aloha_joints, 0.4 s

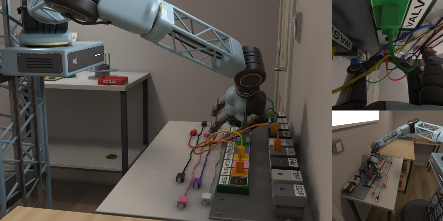R joints 61 83 67 103 142 -46 13, 683 23 64, -1 71 -71, -100 3 4, 12, tips 0 -20 175, 30 95 177, 0 15 178, -30 94 176. Torso joints 598. Base. Camera 673 -1274 394, -17 96 -22, 98 18 0
[1.062, 1.443, 1.171, 1.805, 2.476, -0.795, 0.234, 0.08, 0.000, -0.020, 0.175, 0.030, 0.095, 0.177, 0.000, 0.015, 0.178, -0.030, 0.094, 0.176, 0.598, 0.000, 0.000, 0.000]

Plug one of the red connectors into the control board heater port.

[1.063, 1.439, 1.175, 1.806, 2.478, -0.798, 0.236, 0.00, 0.000, -0.015, 0.174, 0.030, 0.094, 0.177, 0.000, 0.007, 0.175, -0.030, 0.094, 0.177, 0.598, 0.000, 0.000, 0.000]
